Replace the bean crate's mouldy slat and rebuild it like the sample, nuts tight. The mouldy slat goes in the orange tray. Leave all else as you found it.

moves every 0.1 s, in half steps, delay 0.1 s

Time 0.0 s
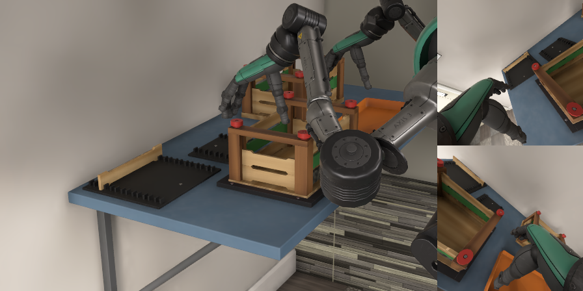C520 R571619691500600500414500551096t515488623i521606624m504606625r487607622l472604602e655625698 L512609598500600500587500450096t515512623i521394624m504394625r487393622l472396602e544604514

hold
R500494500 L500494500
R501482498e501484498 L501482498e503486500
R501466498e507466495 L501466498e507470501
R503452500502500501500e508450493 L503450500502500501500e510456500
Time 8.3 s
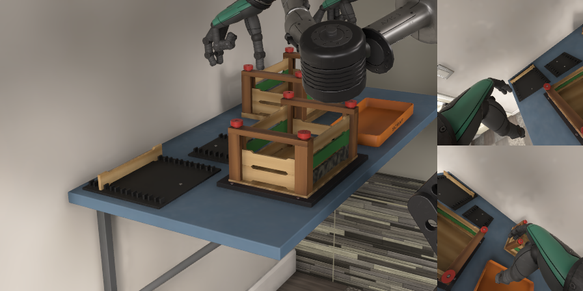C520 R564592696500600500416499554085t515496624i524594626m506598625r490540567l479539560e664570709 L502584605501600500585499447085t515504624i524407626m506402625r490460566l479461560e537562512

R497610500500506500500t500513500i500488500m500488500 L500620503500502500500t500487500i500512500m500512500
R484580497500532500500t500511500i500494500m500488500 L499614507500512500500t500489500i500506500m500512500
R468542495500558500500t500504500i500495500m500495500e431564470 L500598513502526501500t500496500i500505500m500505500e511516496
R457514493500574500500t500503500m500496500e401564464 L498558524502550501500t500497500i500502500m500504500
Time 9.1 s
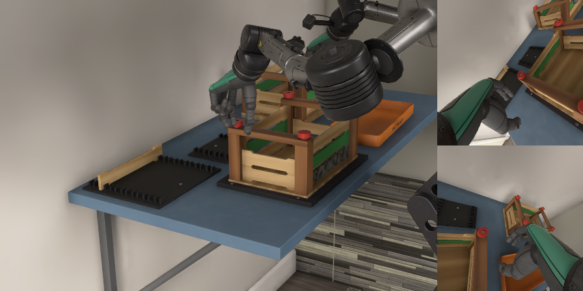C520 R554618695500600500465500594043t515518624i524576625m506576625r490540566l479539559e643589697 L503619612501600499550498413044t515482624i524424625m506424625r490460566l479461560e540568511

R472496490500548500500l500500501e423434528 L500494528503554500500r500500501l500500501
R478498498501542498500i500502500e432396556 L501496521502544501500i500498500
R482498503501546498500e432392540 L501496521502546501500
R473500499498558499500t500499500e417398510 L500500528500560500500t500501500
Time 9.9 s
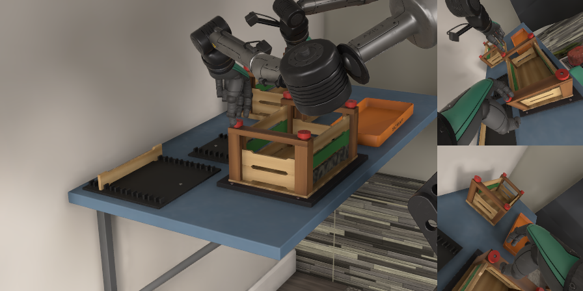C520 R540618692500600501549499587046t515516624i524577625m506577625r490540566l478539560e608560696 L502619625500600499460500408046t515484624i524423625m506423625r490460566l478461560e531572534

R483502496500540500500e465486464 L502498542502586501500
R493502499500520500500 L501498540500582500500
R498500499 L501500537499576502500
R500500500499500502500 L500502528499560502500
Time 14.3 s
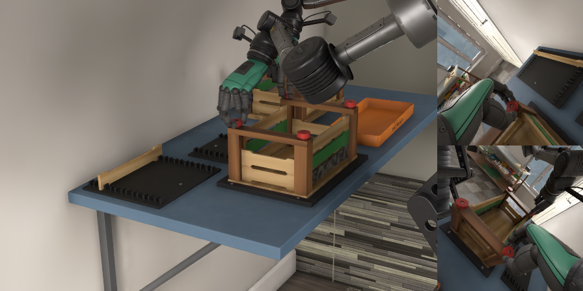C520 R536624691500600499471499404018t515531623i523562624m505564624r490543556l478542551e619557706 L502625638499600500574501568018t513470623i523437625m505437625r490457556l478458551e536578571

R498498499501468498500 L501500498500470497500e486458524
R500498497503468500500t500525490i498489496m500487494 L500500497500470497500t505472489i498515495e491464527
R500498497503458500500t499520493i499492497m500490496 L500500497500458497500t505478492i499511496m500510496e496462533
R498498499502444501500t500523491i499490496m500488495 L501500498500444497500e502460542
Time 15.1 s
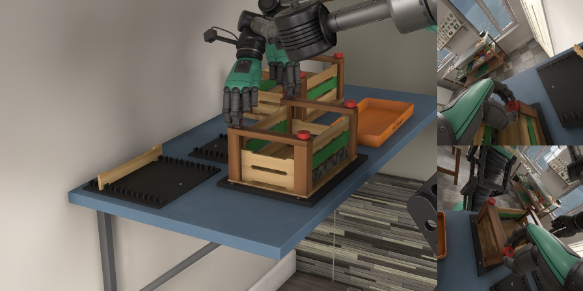C520 R536624691500600499523499403018t514530623i524562624m506564624r490543556l478542551e604557694 L502625637499600500530500595018t515470624i524436625m506437625r490457556l478458551e534564583

R500498497t501525490i498491497m500488495 Lt502481494i498510497m500508497
Rt500512497i499496499m500494498 L500500497t501491498i499505499m500503499
R497496497t500499500i500501500m499500500 L497498497t500500499i501500500m500499500
R497496497503508500500m500501500 L498498499500508500500t500501500i500499500e495490496
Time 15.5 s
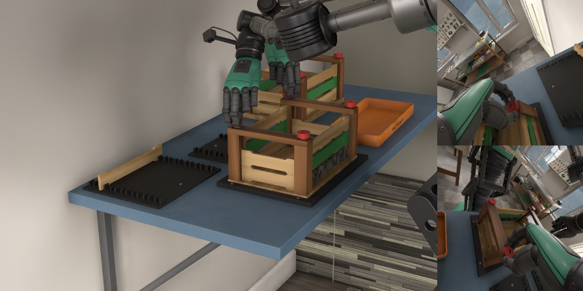C520 R536624691500600499523499403018t514530623i524562624m506564625r490543556l478542551e603557693 L502625637500600500530500595019t515471624i524436625m506437625r490457556l478458551e534564583

R497498497503520500500t500499500i500502500m500502500 L498498499500520500500t500501500i500498500m500498500
R497500500502552501500t499499500i500502500m500503500 L498498499500550500500t500501500i500497500m500498500
R500500500502586501500t499498500i500504500m500504500 L500500500502586501500t500502500i500496500m500496500
R503498503501608498500t500494500i500507500m500505500r500498504l500498504 L501500498502608501500t500506500i500494500m500493500r500502504l500502504e463480419
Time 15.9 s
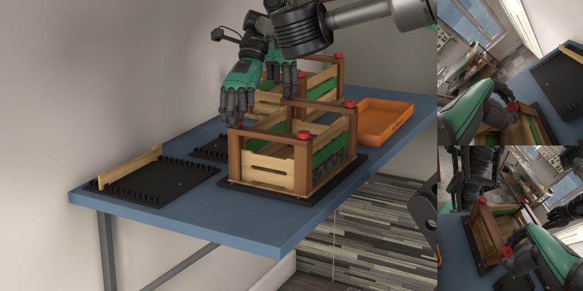C520 R535624691500600500498500400025t514527624i524565624m506567625r490543556l478542551e608557698 L501625637501600500553500585025t515474624i524433625m506435625r490457556l478458551e532562579

R503498500500614500500t501495500r500499504l500499503 L503498497499612502500r500501504l500501503
R503498497499606502500i500504501r500498507l501498506 L501498498499604502500r500502507l501502506
R501500498500594500500m500501501l501500503e570474534 L501498498500592500500t500501500l501500503e482472424
R500500500500586500500r500500504l500500503 L500500500501584498500m501499500r500500504l500500503
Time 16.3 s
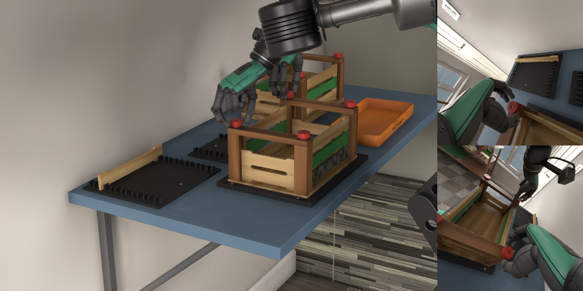C520 R535624691501600500429501430035t515522624i524572625m506571625r490541561l478540556e629556711 L501625637500600499597500523036t514479624i524428625m506428625r490459562l478460556e525558562

R500500500500580500500r500500502l500500502 L500500500501578498500r500500502l500500502
R501500498500574500500r500500502 L500500500500574500500r500500502
R501500498500572500500 L500498500502572501500e498480445
R501500498500574500500m500501500r500500502l501500501e507506501 L500498500500574500500r500500502l501500501
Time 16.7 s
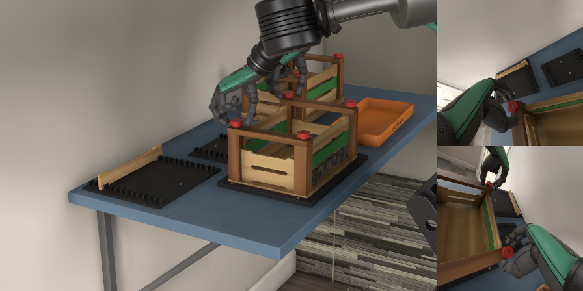C520 R535624691501600500402501479035t515521624i524572625m506572626r490541565l478540558e637550714 L502625637500600499594500467036t514479624i524428625m507427625r490459565l478460558e523554548

R500498500502578501500 L498500499501576498500
R499498502503582500500l500499501 L497500500501578498500
R496498502503578500500l500499501 L498500499501574498500l500501501e500472474
R497500500502572501500 L498500499500570500500
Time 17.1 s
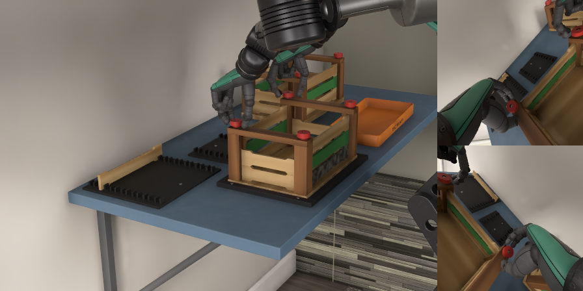C520 R535624691500600500406500534036t515521624i524572625m506573626r490541566l479539559e636552714 L502625637500600499562499422036t514479624i524428625m507427625r490459566l479460559e523550539

R499500502500568500500e461512484 L497498500500566500500
R500500503501566498500 L497498500501564498500
R500500503501564498500 L497498500501564498500
R501502498501564498500 L497500500500564500500
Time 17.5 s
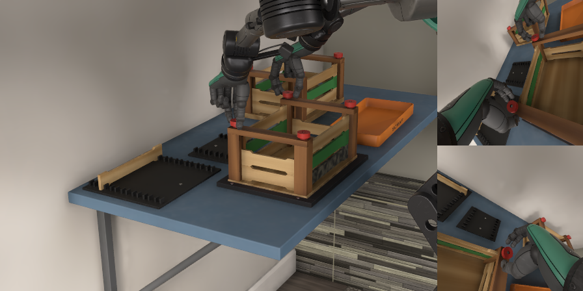C520 R535623691499600500428500570036t515521624i524572625m506573626r490541566l479539560e629555710 L502625637500600500525500403036t514479624i524428625m507427625r490459566l479461560e523545538

R500500500501566498500 L499498502500566500500e503548515
R500500500501578498500e438516463 L502498501500580500500e506568531
R500500500501594498500 L501500498501596498500
R498498499501604498500 L500500500501608498500
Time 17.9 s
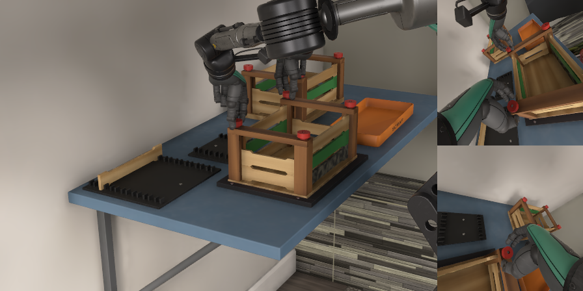C520 R535624691499600500480500598036t515521624i524572625m506573626r490541566l479539560e619559705 L501625637500600499467499405036t514479624i524428625m507427625r490459566l479461560e523553541

R498500499500610497500e429524432 L499500502502612501500
R500500500500610497500 L502500501502612501500
R500500500501606498500e440498434 L502498501500608500500
R501500498501572498500 L502496501499574502500
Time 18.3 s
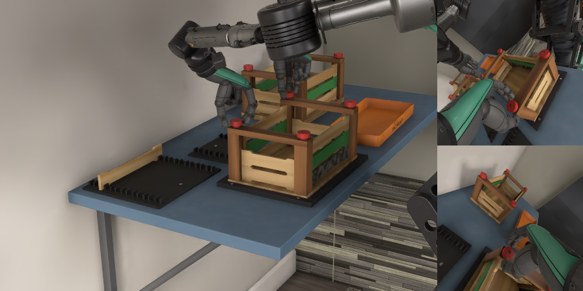C520 R535624691500600500555500583036t515521624i524572625m506573626r490541566l479539560e604564691 L501625637501600501410501457036t514479624i524428625m507427625r490459566l479461560e525559562

R502496501502530501500e481488485 L502496501497532503500
R503500500
R501498498500500500500
hold
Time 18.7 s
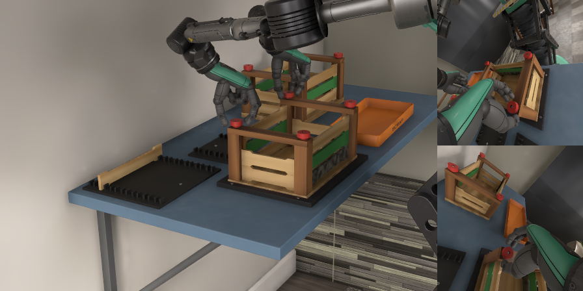C520 R535624691500600500573500569036t515521624i524572625m506573626r490541566l479539560e599562686 L502625637500600500402500479036t514479624i524428625m507427625r490459566l479461560e528558576

hold
hold
L500498500500500500500
Rt500503501i500495500m500495500 L500498500t501496500i500503500m500504500
R502500501t500509501i500490500m500489500 Lt501490500i500509500m500509500
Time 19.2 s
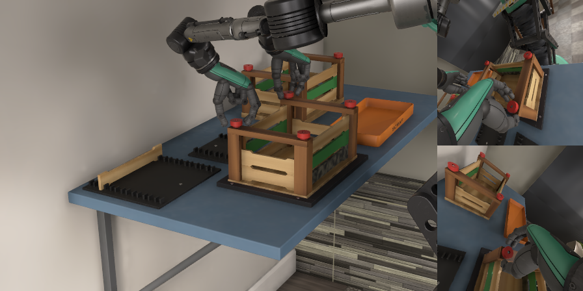C520 R535624691500600500573500569036t515521624i524572625m506573626r490541566l479539560e599562686 L501625637500600500402500479036t514479624i524428625m507427625r490459566l479461560e528557576

R502502501t500511500i500489500m500488499 Lt500489500i500511500m500511500
Rt501505499i499497500m500497499r500500499 Lt500497500i500501500m500501500r500500499
R500500500500490500500t501512496i499495498m500495497r500500497l500501498 L502500501500490500500t501490497i499503499m499504498r500500497l500499498
R500500500500464500500t502521493i498491497m500492496l501500497 L500500500500464500500t502481493i498507497m499507496l501500497
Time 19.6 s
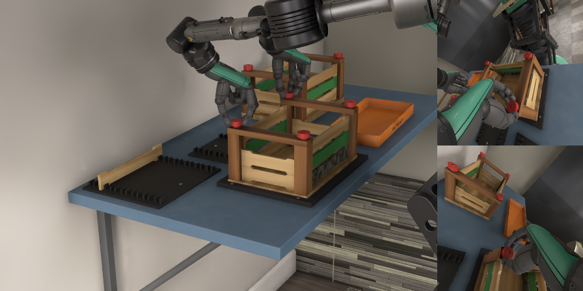C520 R535624691500600500573500569021t515527625i524563626m506564626r490541566l479539560e599562686 L501625637500600500402500479022t515472625i524435625m507435625r490459566l479461560e528557576

R500500500500436500500t502524492i498489496m500490496r500500497l501501497 L500500500500436500500t502478492i498510497m499510496r500500497e478504413
R502500501499410502500i498488496m500489496r500500497l501501497 L501500498500410500500t502479493i498512497m500509497r500500497l501499497
R502500501499394502500r500500497e558474568 L503498500500394500500r500500497l501500497
R502500501500388500500r500500497l500500498 L502498501500386500500r500500497e494488380
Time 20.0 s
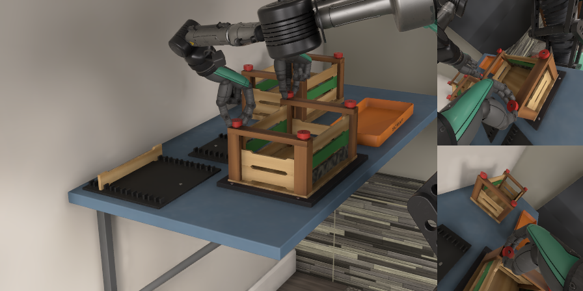C520 R535624691500600500547500588019t515530624i524563625m506564625r490541563l479540557e605561694 L501625637500600499414499449019t515469623i524435625m506436624r490459563l479461557e525558560

R502500501500394500500r500500497l500500498 L500500500500392500500r500500497l500500498
R502500501497408500500 L500500500502408501500
R502500501497422500500r500501497l500501498 L500500500502420501500r500499497l500499498
R502500501500428500500e553480533 L500500500500424500500
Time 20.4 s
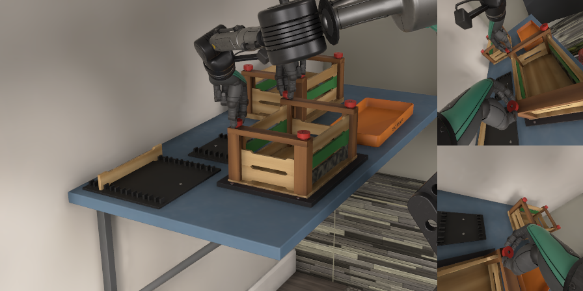C520 R535624691500600500464500593018t516529624i524563625m506563625r490541559l479540554e619555706 L501625637500600499481499402019t514470624i524435625m506437624r490460559l479460554e524555540

R502500501499428502500 L500500500500426500500
R502500501497428500500t500522492r499501499l500501498 L500500500500428500500r499499498l500499499
R502500501497428500500 L500500500500428500500
R502500501497422500500e540478517 L500500500500418500500
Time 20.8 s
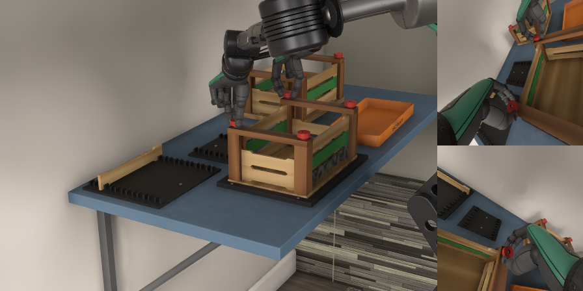C520 R535624691500600500426500567018t516530624i524563625m506563625r490541557l478541552e630552711 L502625637500600499527499404019t514469624i524435625m506436624r490459557l479460552e524551535

R502502501497412500500r500501499e530466514 L499500502502408501500
R502502501497414500500 L499500502502412501500
R502500501499426502500 L499500502500424500500
R502502501499434502500 L497500500500430500500
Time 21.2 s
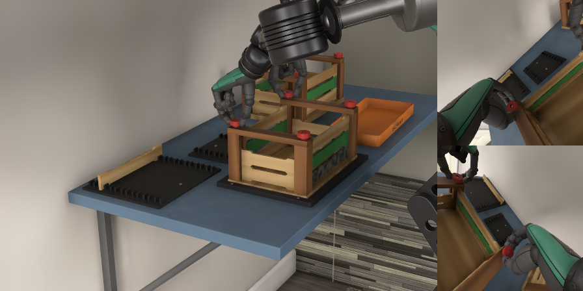C520 R535624691501600500400501507018t515530624i524563625m506563625r490543556l478542551e636547714 L502625637500600500581500441019t514470624i523436625m506437624r490458556l478459551e524556540

R499500502497436500500 L497500500500432500500
R499500502498434499500 L497500500498432499500e502514558
R499500502498432499500e488542490 L497500500497432500500
R499500502499430502500e481560485 L497500500497430500500
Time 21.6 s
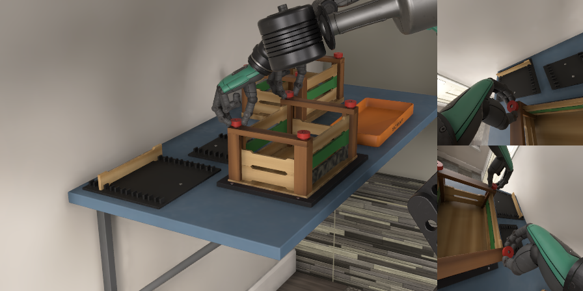C520 R535624691500600501408501461018t515530624i524563625m506564625r490543556l478542551e635547714 L502625637500600501599500486019t514470624i523436625m506437624r490458556l478459551e524560549

R499500502499416502500 L497500500498416499500t504478492r500499499l500499499
R499500502499398502500 L497500500500398497500
R497500500499388502500 L497500500500388497500e530520596
R497500500500388500500 L498500499497386497500
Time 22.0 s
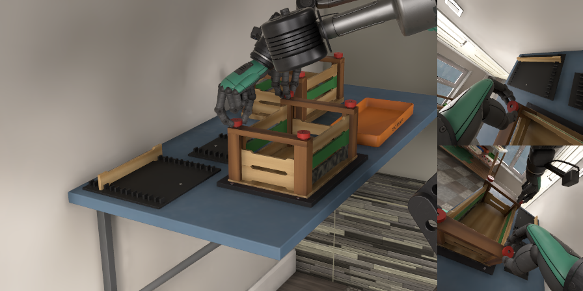C520 R536624691500600500447500415018t515530624i524563625m506563625r490543556l478542551e626557709 L502625637500600501589500545019t514470624i523436625m506437624r490458556l478458551e527565564

R497500500500402500500 L498500499497400497500e529498582
R497500500500420500500 L498500499498420499500e518478563
R498498499503450500500 L498498499498450499500
R498498499503478500500
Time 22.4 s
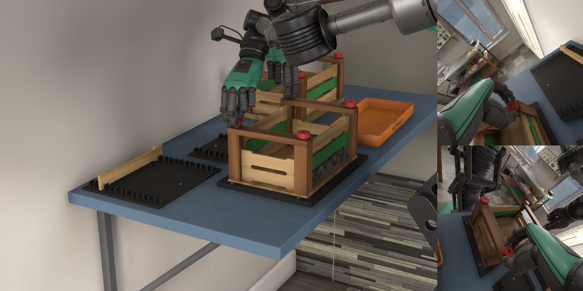C520 R536624691500600498514499401018t515530624i524563625m506563625r490543556l478542551e606558696 L501625637499600500539500592019t514470624i523436625m506437624r490457555l478458551e533564581

hold
R500498500503500500500 Lt506478493
hold
hold
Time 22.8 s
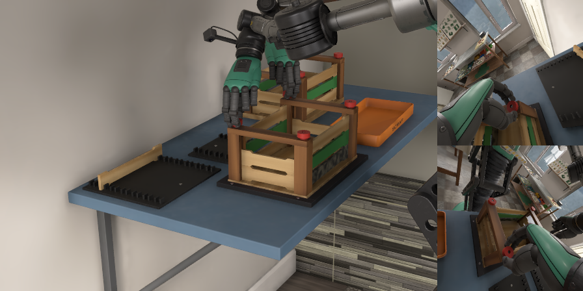C520 R536624691500600499524499403018t515530624i524563625m506563625r490543556l478542551e603557693 L501625637499600499530501595019t514470624i523436625m506437624r490457555l478458551e534563583

R497498500t500519494i499491497m500491497 L500498497t505481494i499509497m500507498
R496498502503502500500t500508498i499496499m500496499 L501498496t502492498i499504499m500503499e494492495
R496498502503512500500t500499500i499500500m500501500 L501498496501510498500t499500500i500499500m500499500e490490490
R496498502502528501500i499501500 L500498497501528498500t499501500
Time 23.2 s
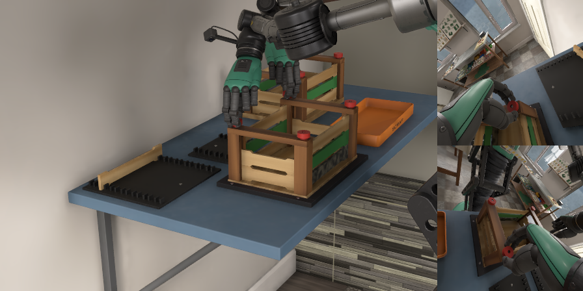C520 R536624691500600499524499403018t515530624i524563625m506563625r490543556l478542551e603557693 L502625637499600500531501595019t515470624i524436625m506437624r490457555l478458551e533563583

R499498502502562501500t500498500i500501500m500502500 L501498498501562498500t499501500i500498500m500497500
R499500502501594498500t500498500i500501500m500502500e601502576 L501500498500594500500t499501499i500498500m500497500
R502500501501612498500t500495500i500503500m500505500 L501500498500610500500t499504499i500495500m500495500r500500501e464474420
R503498500500614500500t500494500i499507499m500506500r500498503l500499501 L501500498499610502500t500506499i500494500m500494500r500501502l500501501
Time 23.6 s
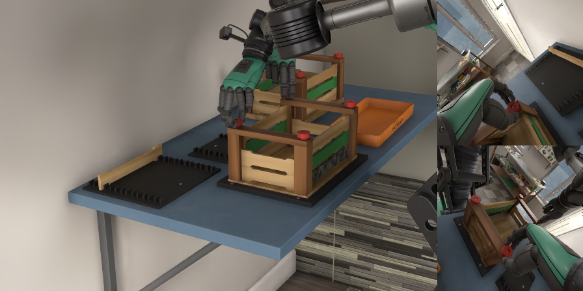C520 R535624692500600501483501401024t515527624i524566626m506566625r490543556l478542551e615558703 L501625637500600501566500575025t515474624i524434625m506434624r490457555l478458551e529561574

R501496498499606502500i499507499m500505500r500498506l501498505 L501498498500602500500t500506500r500502506l501502505
R501500498500596500500i500504500r500499505l500498504 L503500497498594499500t501503501m500497501r500501504l500502504e483476422
R500500497502588501500r500500503l501499506 L500498500500586500500r500501507l501502506
R500498497502580501500m500501500r500500502 L500500500500578500500
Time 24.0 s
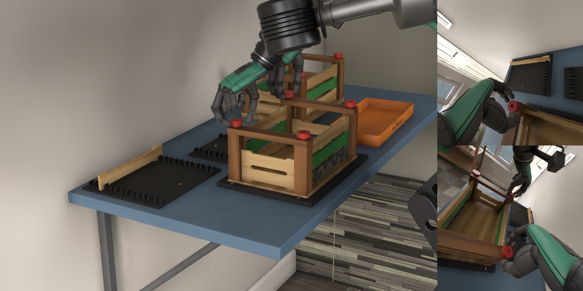C520 R535624692501600500420501440036t515522624i523573625m506572625r490541561l478540554e633555712 L502625637500600499600500510037t514480624i524428625m506428625r490459560l478460554e524555557

R500498497499574502500i500499500r500500502l501499504 L500500500501574498500t500499500r500501505l501501504e496478441
R501500498500574500500r500500502l500500502 L498498499501574498500r500500502
R500500500500578500500r500500502 L498498499501576498500
R499498502502582501500r500500502l500500501 L498500499500578500500
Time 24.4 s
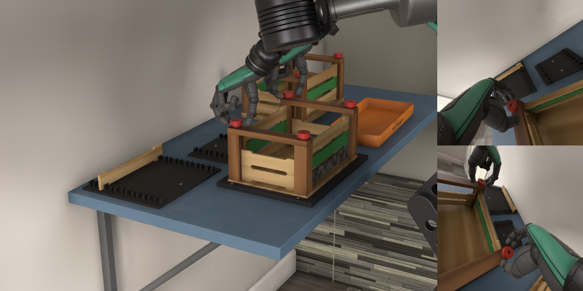C520 R535624691501600500400501491036t515521624i524572625m506572625r490541563l479539559e638551714 L502625637500600499589499455036t515479624i524428625m506428625r490460566l479461559e523551544

R499498502502580501500 L499500502500576500500e501472470
R497498500503574500500 L497500500501572498500
R499500502501568498500r500499501 L497498500501568498500
R500500500501566498500 L497500500501566498500
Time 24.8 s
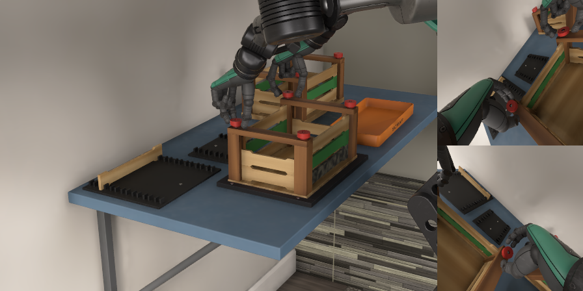C520 R535624691500600500411500546036t515521624i524572625m506573625r490541565l479539560e634554712 L502625637500600499552499415036t515479624i524428625m506428625r490460566l479461559e523546537

R500500500501566498500 L497498500501564498500
R500500500501564498500 L496498502501564498500
R500500500501564498500 L499498502500564500500
R500502500501570498500e444514468 L500498503500572500500e504552521
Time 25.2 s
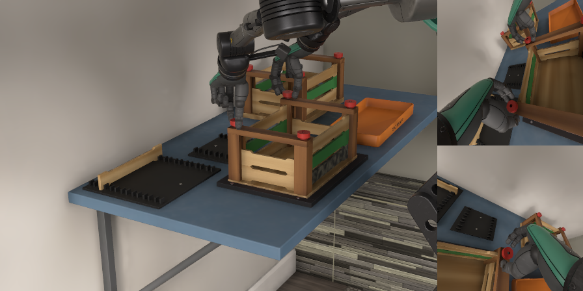C520 R535623692500600500442500581036t515521624i524572625m506573625r490540566l479539560e626558708 L502625637500600499508499400036t515479624i524428625m506428625r490460566l479461559e523546538

R500500500501584498500 L502498501500584500500e505564538
R497498500501596498500 L500502497501596498500
R498498499501606498500 L498500499503606500500
R500500500501610498500e433520430 L499500502503612500500
